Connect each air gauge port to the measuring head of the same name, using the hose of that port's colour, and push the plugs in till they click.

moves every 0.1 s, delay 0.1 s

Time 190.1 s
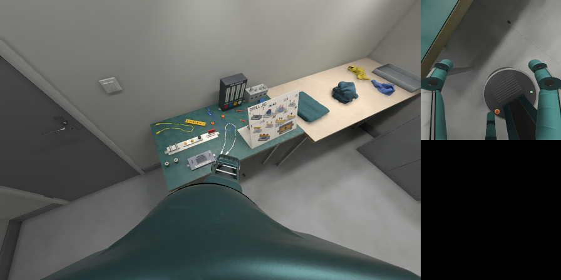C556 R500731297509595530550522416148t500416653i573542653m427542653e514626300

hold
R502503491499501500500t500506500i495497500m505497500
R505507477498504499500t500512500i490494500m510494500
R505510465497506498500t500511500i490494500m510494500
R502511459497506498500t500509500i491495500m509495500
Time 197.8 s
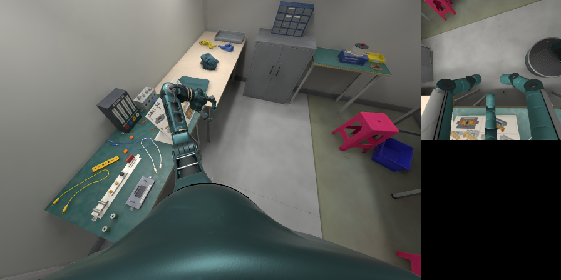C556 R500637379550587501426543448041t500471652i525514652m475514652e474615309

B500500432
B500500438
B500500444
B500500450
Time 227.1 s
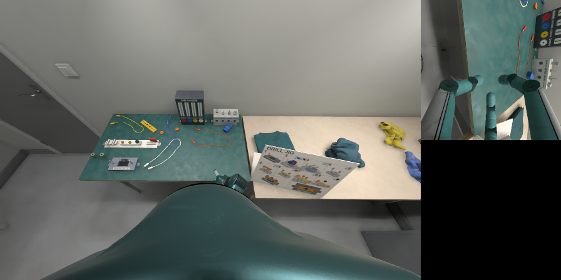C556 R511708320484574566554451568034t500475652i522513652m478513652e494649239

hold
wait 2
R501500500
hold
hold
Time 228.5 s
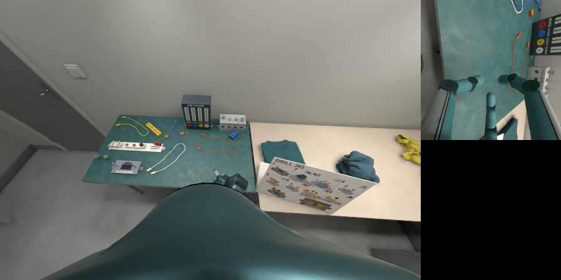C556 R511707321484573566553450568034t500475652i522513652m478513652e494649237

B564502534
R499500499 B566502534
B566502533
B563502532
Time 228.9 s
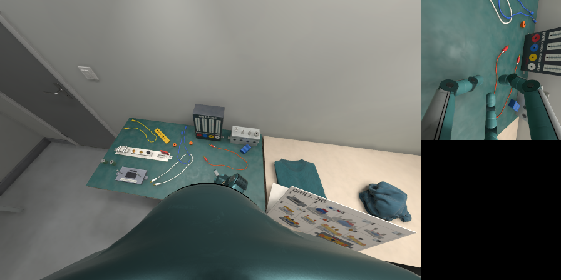C556 R511708321484574566553450569034t500475652i522513652m478513652e494649236

B558502530
B551501526
B543501521
B532501516
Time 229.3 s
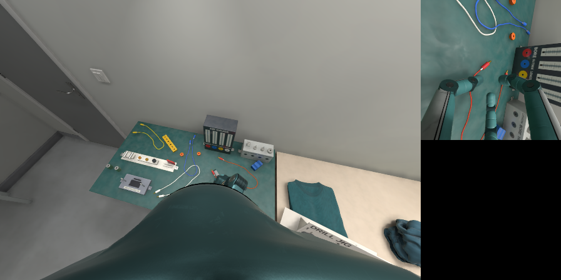C557 R511708320484574565553451569034t500475652i522513652m478513652e494649238

B520501511
B509500504
hold
hold
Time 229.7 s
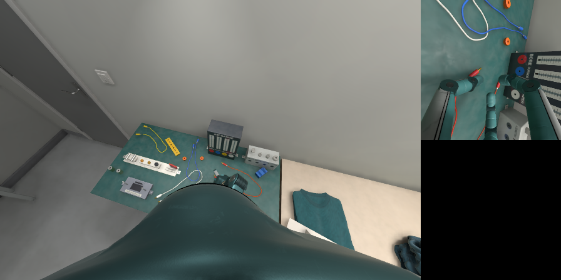C557 R511708320484574565553451569034t500475652i522513652m478513652e494649238

hold
hold
hold
hold
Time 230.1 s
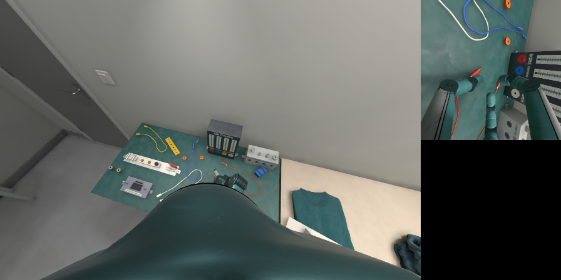C556 R511708321484574566553450568034t500475652i522513652m478513652e494649240

hold
hold
R502504509496500501500
R503509519492500501500
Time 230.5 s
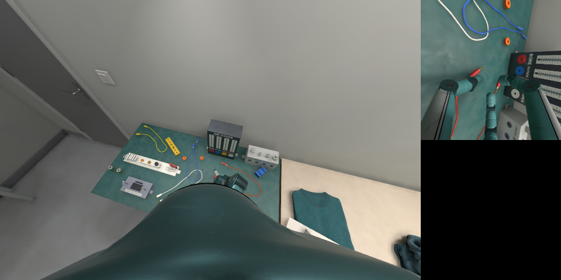C556 R511708321484574565554451569034t500475652i522513652m478513652e494649240

R503512520488500501500
R502514512485500502500
R500513499484500502500
R498510487485499502500
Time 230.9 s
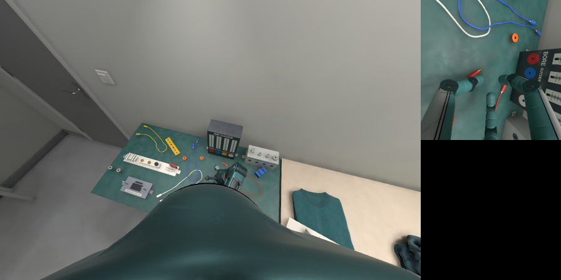C556 R512713326482583553554463575034t500475652i522513652m478513652e501649251

R497508482489499501500
R498507483493500501500
R498504489
R499501496499500500500
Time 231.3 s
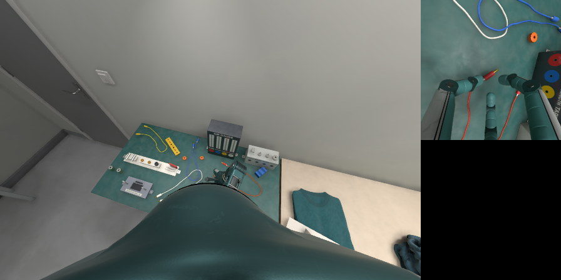C556 R511717320480590538555479581034t500475652i522513652m478513652e503648255

R500500500
hold
R500501501499500499500
R498505504494502497500
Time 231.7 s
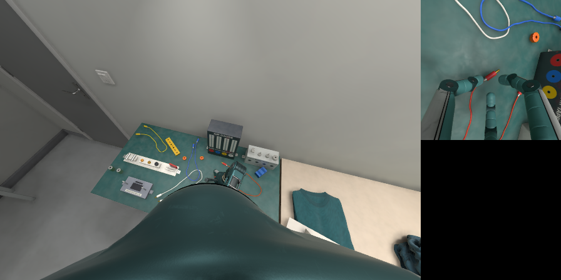C556 R511717319480591537555479581034t500475652i522513652m478513652e502648254

R496509508489504494500
R496511510486504493500
R497512509486504493500
R498514506490503495500
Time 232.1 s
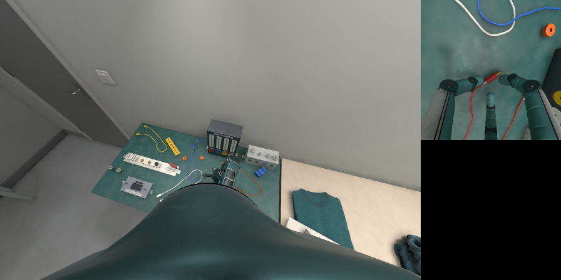C556 R510721322489597522557488581034t500475652i522513652m478513652e504647262

R499515503495502498500
R500512501
R500508500500500500500
R500505499
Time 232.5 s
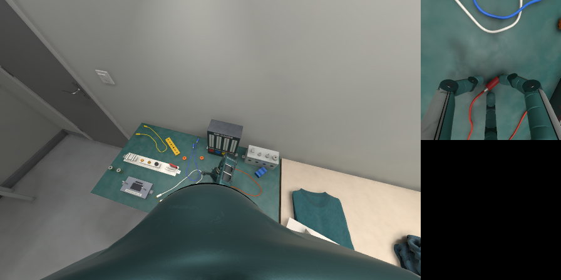C556 R509727323492598516559492580034t500475652i523513652m478513652e505645270

Ri499499500
Rt500499501
Ri498499500m500500501
hold
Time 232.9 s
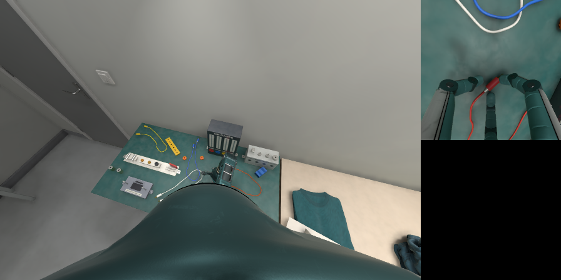C556 R509727324493599516559492581034t500475652i523513652m478513652e505645270

hold
R500501499t500498501
R499499498t500502501i499499500m502499501
R499501498t500505500m504497500
R500504499t500506500m505497500
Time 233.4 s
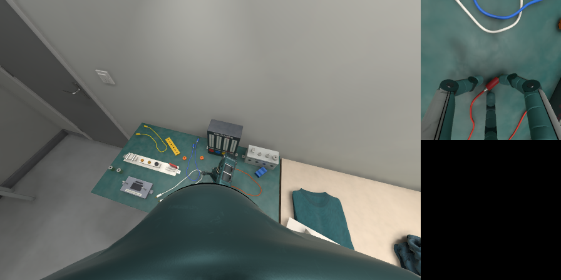C556 R509726323493599516559492580034t500475653i523513653m478513653e505645269

R500505499t500506500m505497500
Rt500505500m505497500
Rt500505500i499500500m505497500
Rt500505500m505497500
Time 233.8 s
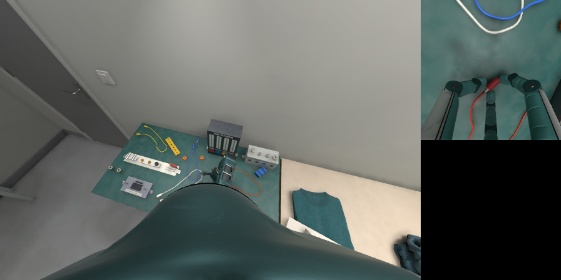C556 R509727323493598516559491580025t500482653i524514653m484509653e505645270

Rt500505500m505497500
Rt500501499i497498499m502499499
Rt500504498i492496497m506497497
Rt500507496i488493495m510495494
